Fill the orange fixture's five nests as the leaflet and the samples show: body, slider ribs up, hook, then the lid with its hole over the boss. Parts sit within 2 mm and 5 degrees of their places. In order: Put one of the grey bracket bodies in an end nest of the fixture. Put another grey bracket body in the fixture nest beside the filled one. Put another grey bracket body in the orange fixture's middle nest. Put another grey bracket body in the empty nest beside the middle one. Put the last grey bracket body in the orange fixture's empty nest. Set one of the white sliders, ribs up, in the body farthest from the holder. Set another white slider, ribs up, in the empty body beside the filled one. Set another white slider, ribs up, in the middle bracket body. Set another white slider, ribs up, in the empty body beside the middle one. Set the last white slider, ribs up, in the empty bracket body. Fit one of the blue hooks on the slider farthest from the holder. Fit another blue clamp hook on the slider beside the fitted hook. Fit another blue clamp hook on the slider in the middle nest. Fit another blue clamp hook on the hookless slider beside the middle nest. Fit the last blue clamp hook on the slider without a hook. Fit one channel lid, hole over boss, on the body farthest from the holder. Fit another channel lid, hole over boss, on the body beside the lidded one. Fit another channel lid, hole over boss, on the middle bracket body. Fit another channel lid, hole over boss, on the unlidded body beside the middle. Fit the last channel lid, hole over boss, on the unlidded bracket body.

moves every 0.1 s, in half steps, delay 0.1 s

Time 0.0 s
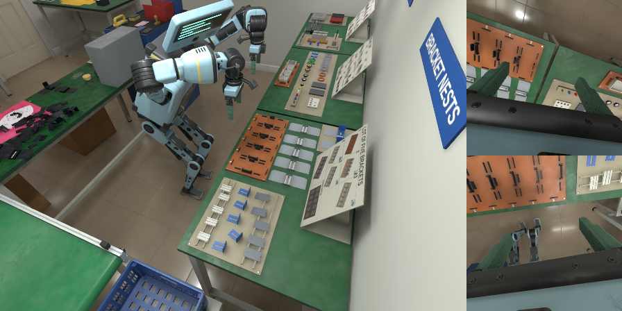C547 R499660459499600501471500404110e424607440 L527658550501600500528500596110e517620626

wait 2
B501497499
B502494498
B503492498
B504489497
B506487496
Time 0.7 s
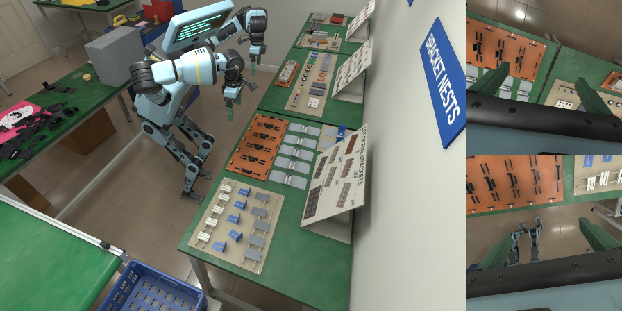C547 R499660455499600501470500404110e424607437 L527658546501600500529500596110e517620622

B507484495
B507482494
B508479494
B509477493
B509475492
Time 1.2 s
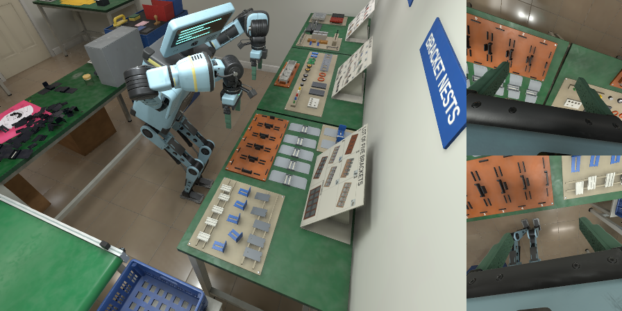C547 R497660443499600500469500405110e422607428 L527658534501600500531500595110e519620611

B510473492
B511471491
B512469491
B513467490
B513465489
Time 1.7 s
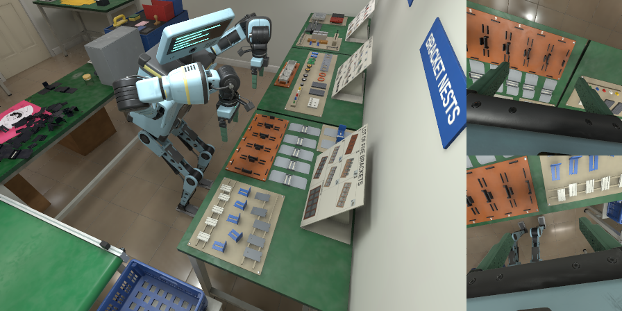C547 R494660424499600501466500406110e419607412 L527658514501600500534500594110e521620592

B513464489
B514463489
B515462489
B515462488
B515461488
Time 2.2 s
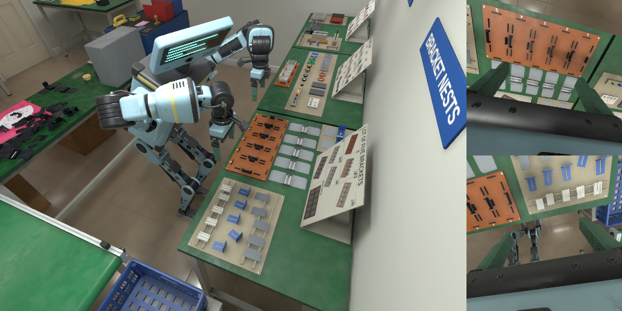C547 R489660396499600501461500408110e413607386 L526658484501600500538500592110e524620560

B515460488
B515460488
B515460488
B515460487
B515460488
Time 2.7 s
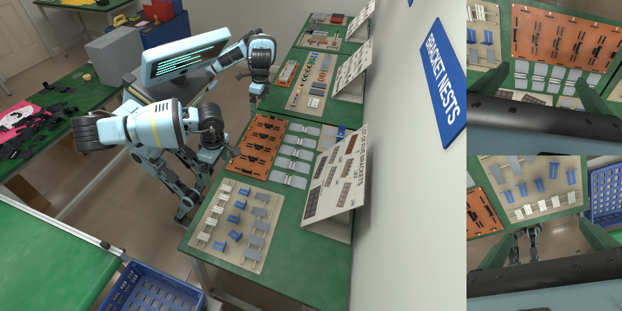C547 R482660369499600501457500410110e405607363 L524658456501600500542500591110e525620532

B515460488
B515461488
B515462488
B514463489
B514463489
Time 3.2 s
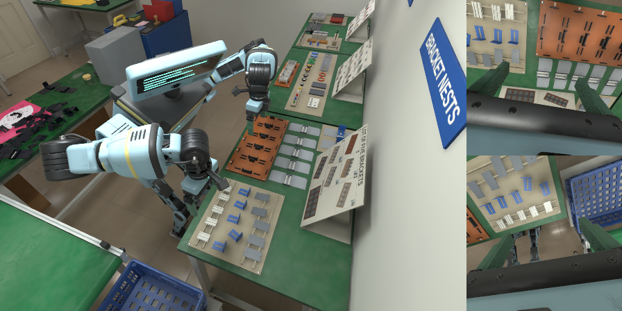C547 R475660344500600501453500412110e398607341 L520658428501600500546500589110e525620504

B513464489
B513466489
B512469490
B512470491
B511472492
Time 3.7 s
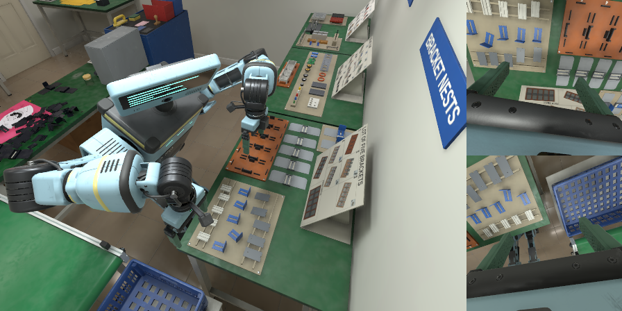C547 R468660324500600501450500414110e392607325 L516658407501600500550500587110e524620485

B510474492
B509476493
B508478493
B508480494
B507483495
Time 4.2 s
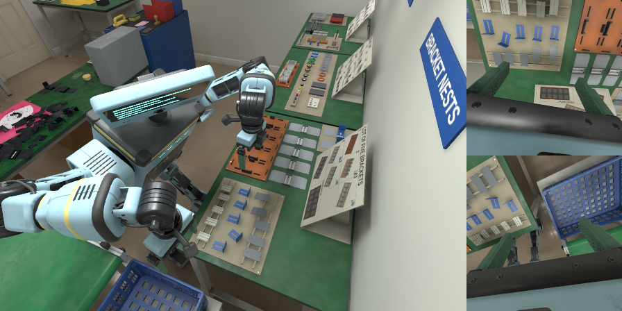C547 R462660308500600501447500415110e386607311 L512658390501600500552500585110e522620467

B506485496
B504488496
B503491497
B503493498
hold
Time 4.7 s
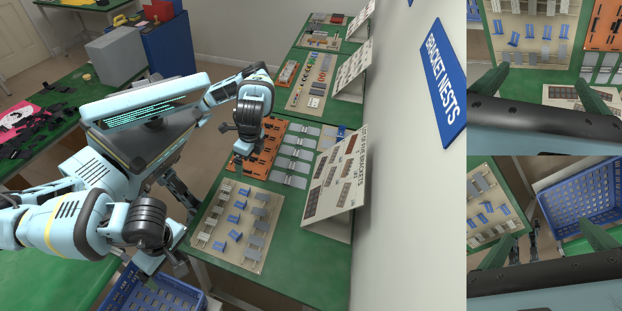C547 R459660300500600501446500416110e382607304 L510658381501600500553500585110e521620457

hold
hold
hold
hold
hold
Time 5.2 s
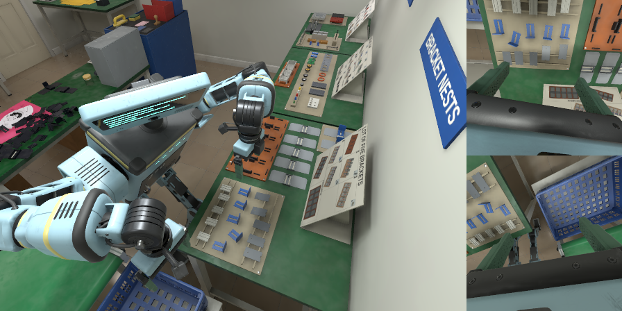C547 R459660300500600501446500416110e382607303 L510658380501600500553500585110e521620456

hold
hold
L508502514500496500500
L519508528500490500500
L533520552500480500500
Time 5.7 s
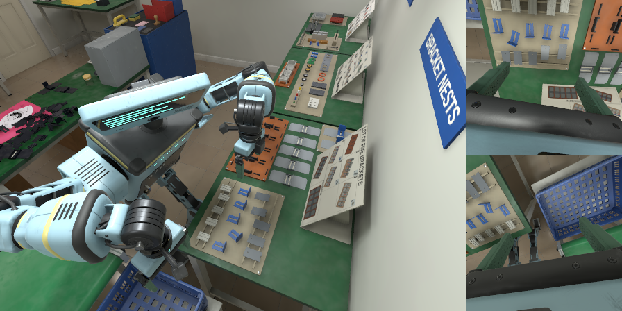C547 R459660300500600501446500416110e382607303 L512658382501600500551500586110e521620457

L546532570500472500460
L554538581500468500460e518524587
L555542582500468500460e512524591
L554542581499468502464
L553542583502468501500
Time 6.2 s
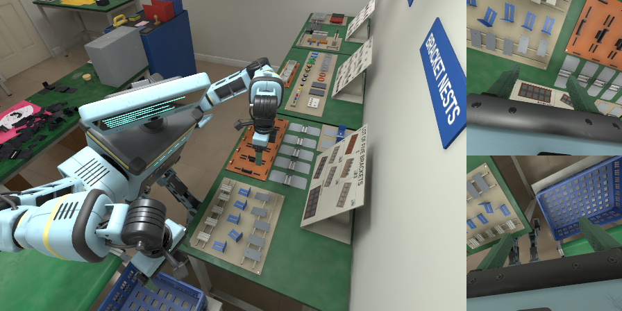C547 R459660300500600501446500416110e382607303 L525668402501600500527500596072e526626477

L553542583502468501500
L555544582500468500500e494532579
L555544582500468500500
L554542581500470500500
L554542581500470500500
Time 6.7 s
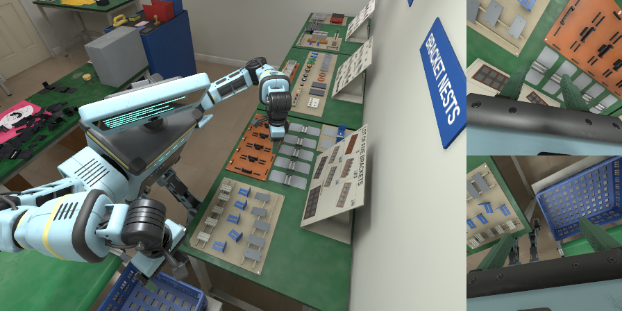C547 R459660300500600501446500416110e382607303 L541680427500600500494500600057e525638503

L556542581500468500500
L555544582500468500500e479528555
L555544582500468500500
L554540581501468498500
L555542582501468498500
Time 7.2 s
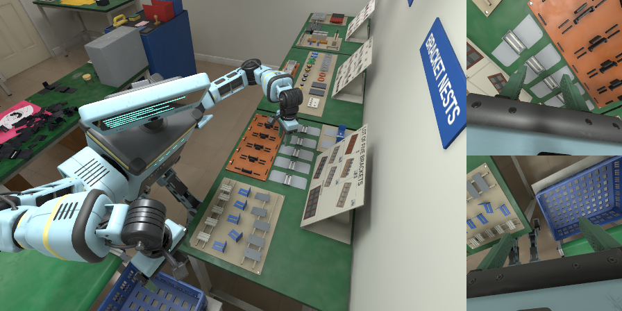C547 R459660300500600501446500416110e382607303 L555691447500600499467501594057e520645515

L556542581500468500500
L555544582500468500500
L555544582500468500500
L557542583501468498500
L556542581501468498500e488510514
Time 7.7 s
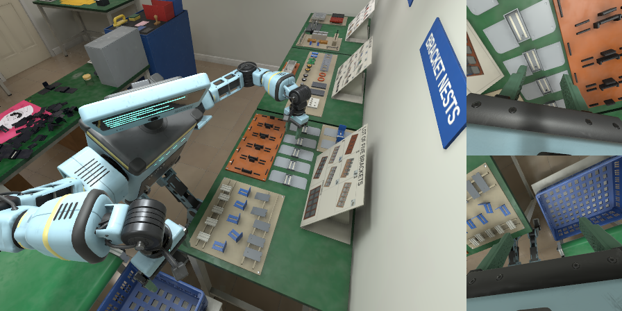C547 R459660300500600501446500416110e382607303 L572704472500600499438501578057e515654526

L556542581500468500500e493506508
L557542583500468500500
L556544585501468498500
L555544582501468498500
L555542582501468498500
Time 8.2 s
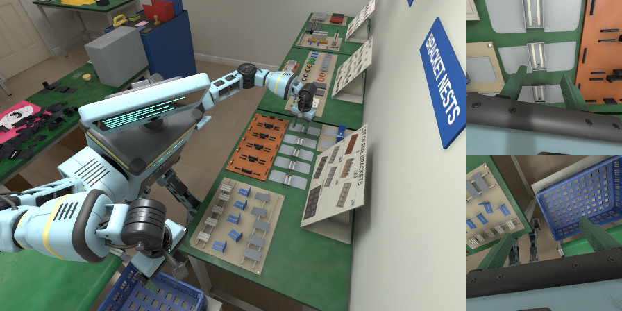C547 R459660300500600501446500416110e382607303 L585714493500600499419501559057e514656526

L556542581501470498500
L553540574501472498500
L540534556503478499500
L524524531501488498500
L511512513500494500500
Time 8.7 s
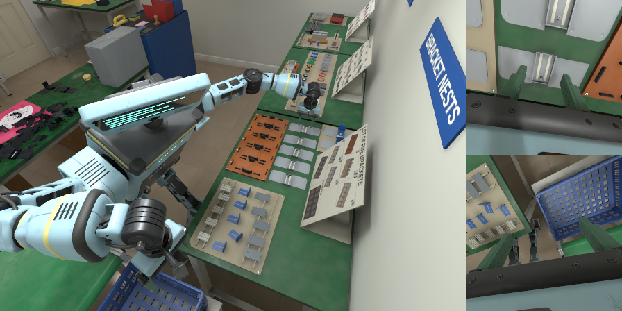C547 R459660300500600501446500416110e382607303 L598725511500600500407500537057e520659519

hold
hold
hold
L500514500
L499528502503502499500
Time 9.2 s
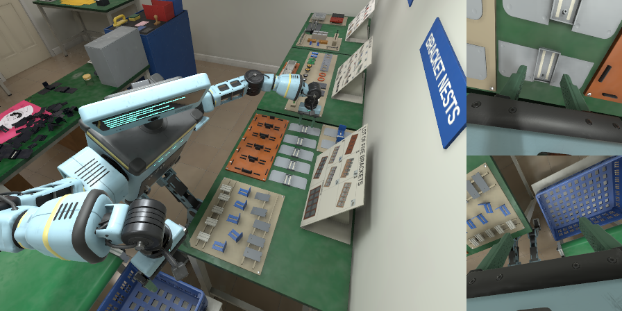C547 R459660300500600501446500416110e382607303 L598726512500600500407500536057e521660517

L499530502
L500524500
L500516500
L498508499
hold
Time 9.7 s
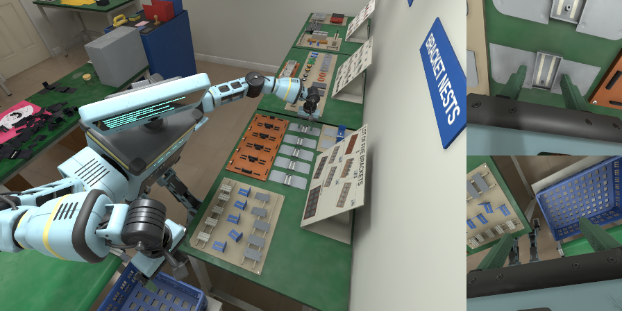C547 R459660300500600501446500416110e382607303 L598732512500600501407500537057e522663516

L500500500
hold
L500500500500500500474
hold
hold
hold
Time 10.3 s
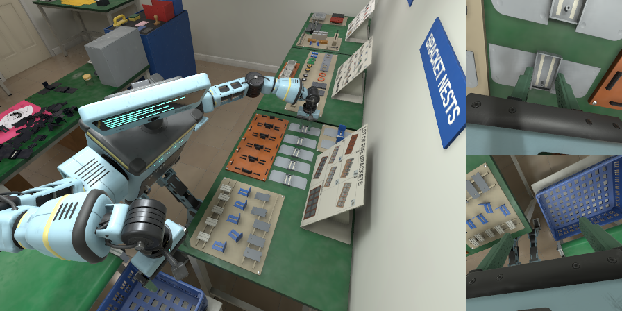C547 R459660300500600501446500416110e382607303 L598733512501600501407500537037e522663517

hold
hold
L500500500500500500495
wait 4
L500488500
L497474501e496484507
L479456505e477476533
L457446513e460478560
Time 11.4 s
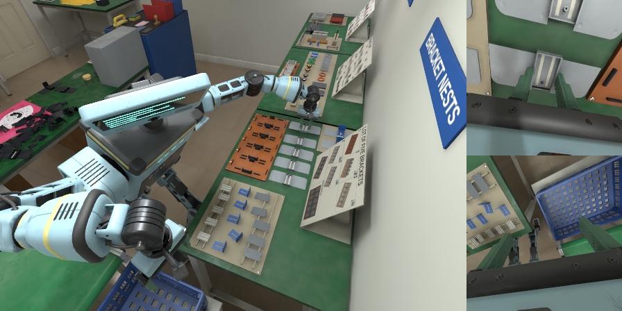C547 R459660300500600501446500416110e382607303 L597727513501600501407500537036e520660520

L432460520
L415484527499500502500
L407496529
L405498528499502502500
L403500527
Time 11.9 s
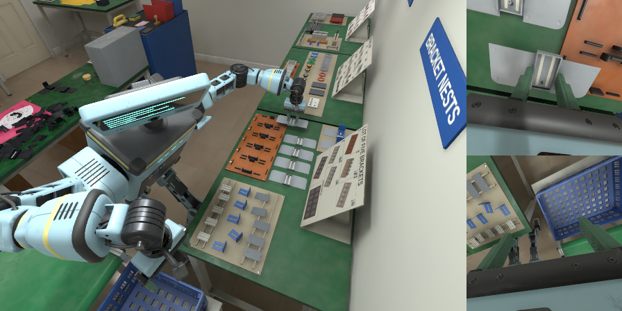C547 R459660300500600501446500416110e382607303 L575721520501600501407501537037e499663541

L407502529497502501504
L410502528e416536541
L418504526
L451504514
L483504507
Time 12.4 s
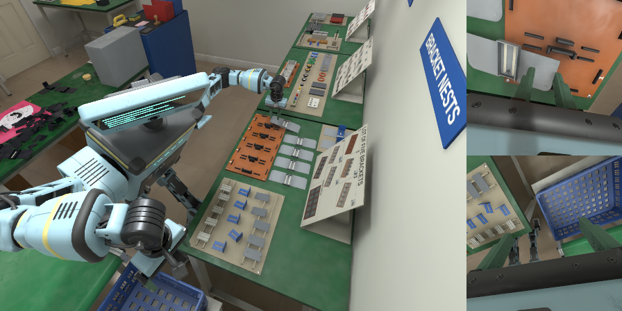C547 R459660300500600501446500416110e382607303 L554722527502600501407501537031e479671551

hold
L503500499500500500500
L508494498502500501500
L517490493503500504500
L536492488505502512500
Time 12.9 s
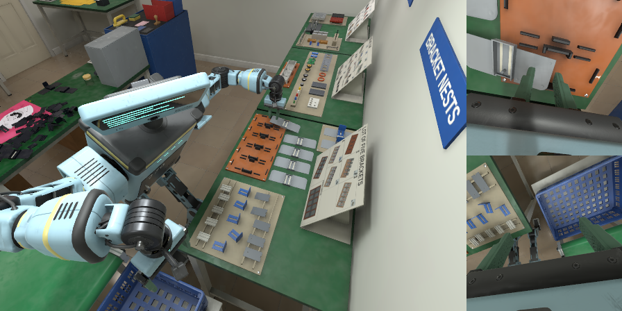C547 R459660300500600501446500416110e382607303 L555721527501600501407500538031e479670550

L555496482508502515526
L566498479509502516500
L561500481509502516500
L544504485507500513500
L527506492503500506500
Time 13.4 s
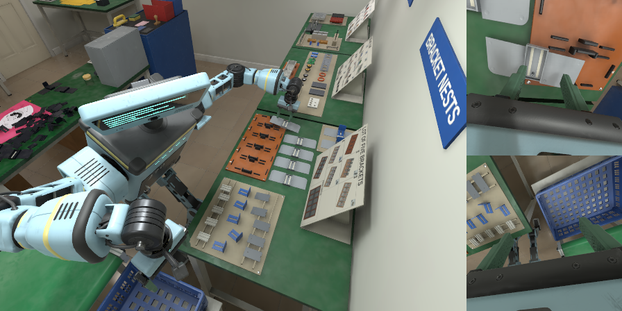C547 R459660300500600501446500416110e382607303 L569721521486599508409484539057e500662540

hold
hold
L500500500
hold
L500502500
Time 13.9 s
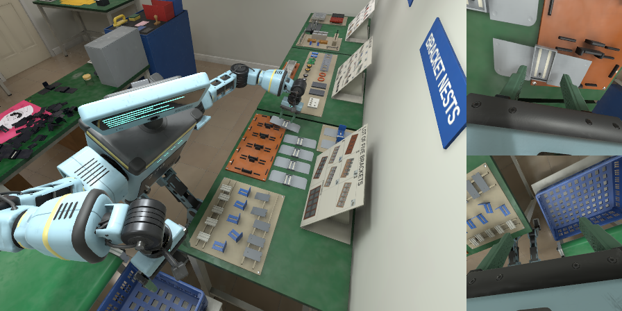C547 R459660300500600501446500416110e382607303 L571721521485598508409483538057e505661536

L500512500
L501524498499500502500
L501526498
L501522498
L500516500
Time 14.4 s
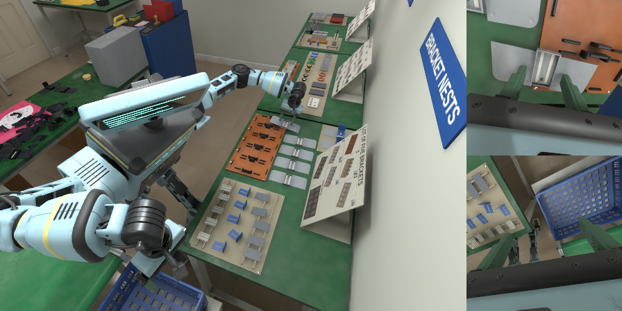C547 R459660300500600501446500416110e382607303 L572726520484598508409482538057e506661535

L500510500
hold
hold
L500500500500500500474
hold
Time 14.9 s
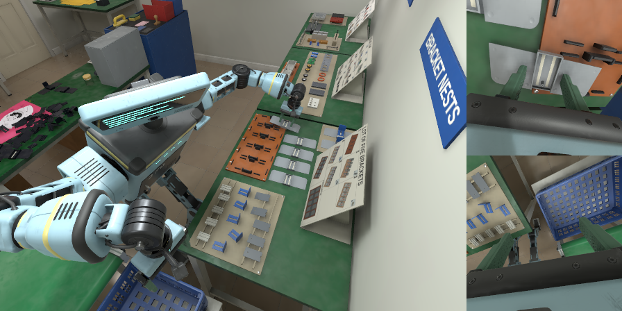C547 R459660300500600501446500416110e382607303 L572728520484598508409482539049e506661535

hold
hold
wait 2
L500484500
L495468502498500499500
L470460509497500494500
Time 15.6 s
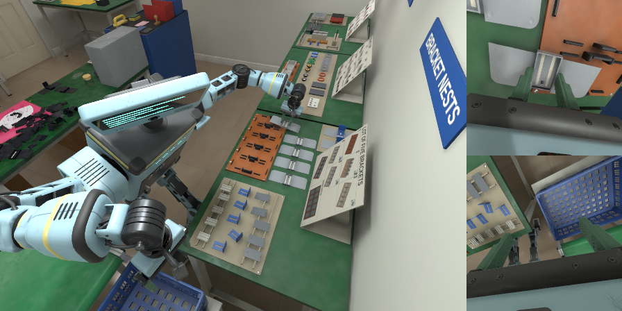C547 R459660300500600501446500416110e382607303 L572727520484598508409482539036e506661535

L441462520494498485500
L420480529492498482500e391542566
L416504529490498481500e382550559
L435520519492498486500e409540537
L462522511497498494500e448524517
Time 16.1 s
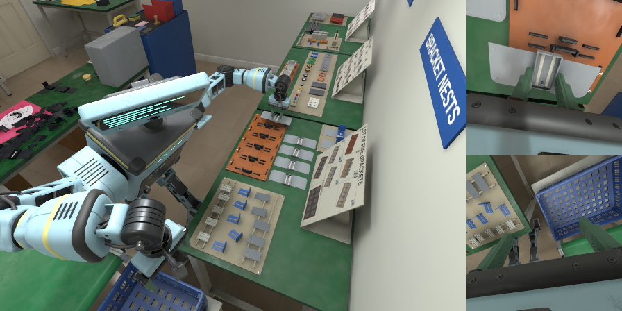C547 R459660300500600501446500416110e382607303 L556720526498600502408497538036e483669549

L486514504499500497500e478508506
L497506501e495502502
hold
hold
hold
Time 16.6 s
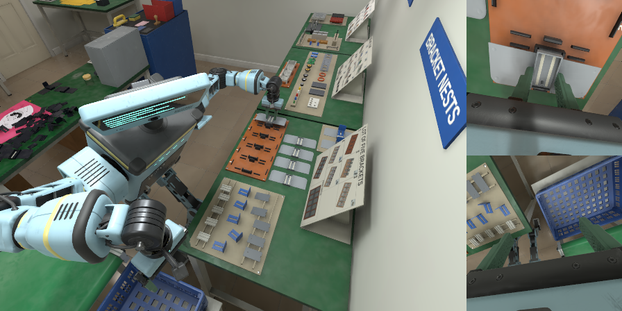C547 R459660300500600501446500416110e382607303 L551723528501600501407501538036e476672551

L502502505
L502504508502498501500
L502504505
L501504503
L500508500
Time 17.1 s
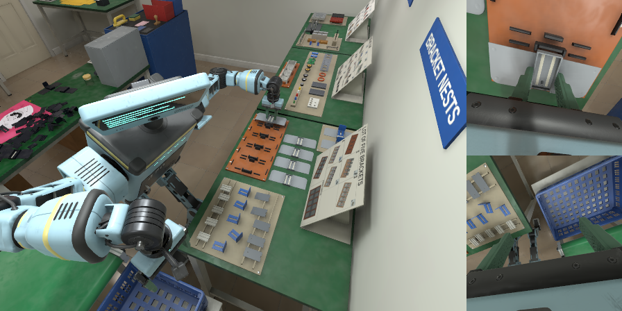C547 R459660300500600501446500416110e382607303 L551724529501600502407500537036e476672551

L500510500
L500512500
L500512500
L498512499
L500510500
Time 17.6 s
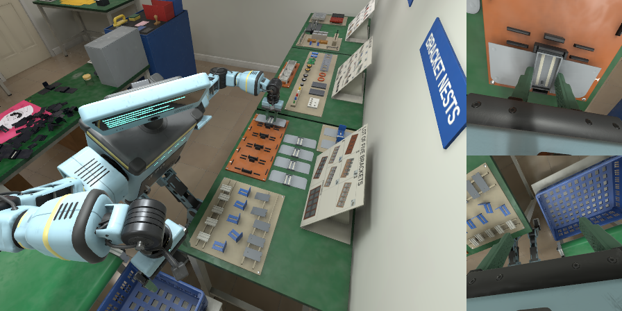C547 R459660300500600501446500416110e382607303 L551727529500600502407500537036e476671551

L500510500
L500512500
L500510500
L500506500
hold
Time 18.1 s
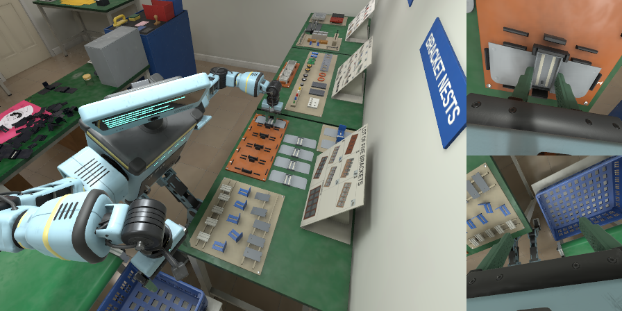C547 R459660300500600501446500416110e382607303 L551730529500600502407500537036e476671551

hold
L500500500500500500511
hold
hold
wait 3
L502488496
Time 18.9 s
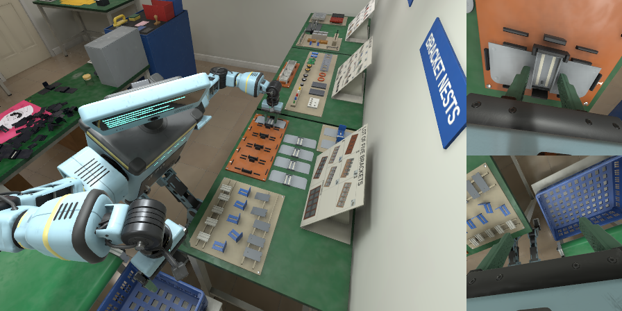C547 R459660300500600501446500416110e382607303 L551730529500600502407500537047e476671551

L507474490
L524466472
L545466451500498500510
L558478436
L563490430
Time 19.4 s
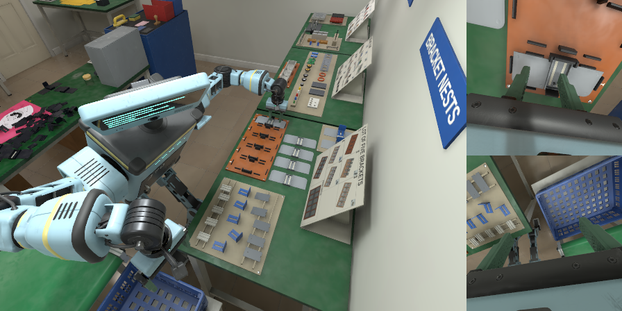C547 R459660300500600501446500416110e382607303 L558723521501600502407500536054e483668549

L566500429
L564504428498498499500
L564506428
L566506429500498500500e575472438
L565506431500498500500e570472434
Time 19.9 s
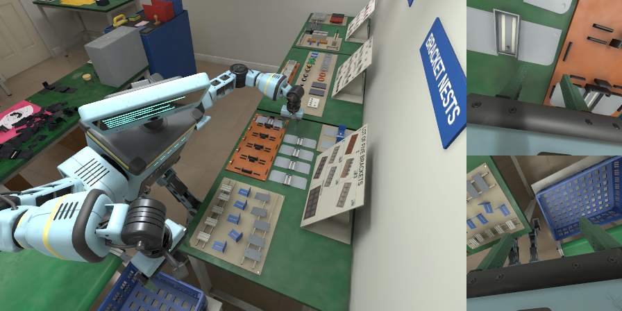C547 R459660300500600501446500416110e382607303 L577723499500600501406500535057e508660533

L558508436e559478437
L540510456
L526508473
L511506488
hold
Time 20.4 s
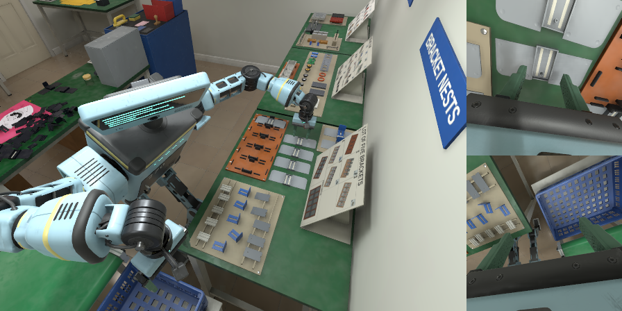C547 R459660300500600501446500416110e382607303 L587725488500600501406500535057e518657522

hold
L502512501
L502526501500498500500
L499530502
L500524500
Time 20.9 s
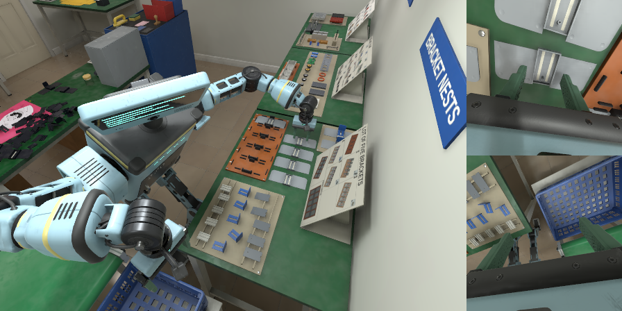C547 R459660300500600501446500416110e382607303 L587730488500600501406500534057e519658521

L500516500
L500508500
L500504500
hold
hold
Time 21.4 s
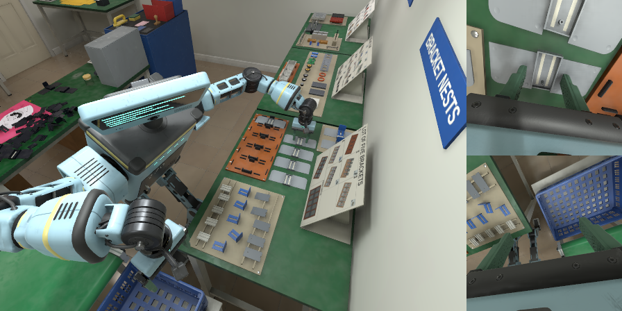C547 R459660300500600501446500416110e382607303 L587732488501600501406500534057e519659521

L500500500501500498474
hold
L500500500500500500500
hold
hold
